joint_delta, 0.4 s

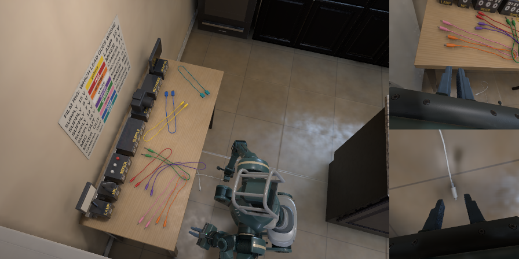R joints 17 47 -102 64 -155 18 80, 142 -375 74, 1 0 -100, -10 -100 0, 40. L joints 150 70 -92 138 -78 80 57, 341 195 884, 76 -23 -61, -29 -96 0, 12. Torso joints 17. Base. Camera 323 420 2429, 5 -45 -89, -99 -15 2

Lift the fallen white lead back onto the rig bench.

R478437504386543452459500 L500500500500500500500500 B500500500
